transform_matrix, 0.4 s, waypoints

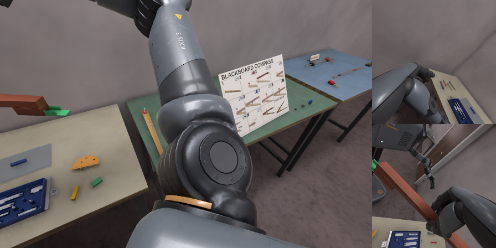R 540 -222 415, 19 7 -98, -25 97 2, 19, tips 17 30 123, 25 65 125, 6 65 124, -14 43 56. L 449 152 197, 53 -80 -30, -82 -57 7, 96, tips 17 13 122, 29 -106 123, 6 -107 125, -18 -107 121. Base. Head -74 42. Camera 74 -80 581, 20 -72 -66, -96 -27 0
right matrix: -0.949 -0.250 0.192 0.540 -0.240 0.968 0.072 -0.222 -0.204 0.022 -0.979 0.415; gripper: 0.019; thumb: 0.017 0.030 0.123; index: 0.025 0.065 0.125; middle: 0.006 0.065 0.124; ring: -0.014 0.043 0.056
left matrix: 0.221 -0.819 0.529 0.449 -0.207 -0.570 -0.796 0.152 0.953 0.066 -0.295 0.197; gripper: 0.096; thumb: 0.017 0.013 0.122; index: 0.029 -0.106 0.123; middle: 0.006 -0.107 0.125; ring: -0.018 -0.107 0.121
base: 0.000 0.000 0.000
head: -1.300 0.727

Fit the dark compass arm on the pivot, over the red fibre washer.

right matrix: -0.971 -0.117 0.208 0.508 -0.112 0.993 0.035 -0.353 -0.211 0.010 -0.977 0.336; gripper: 0.004; thumb: 0.022 0.066 0.107; index: 0.023 0.045 0.117; middle: 0.006 0.046 0.116; ring: -0.013 0.043 0.057
left matrix: 0.220 -0.820 0.529 0.448 -0.207 -0.569 -0.796 0.151 0.953 0.065 -0.295 0.197
head: -1.297 0.727
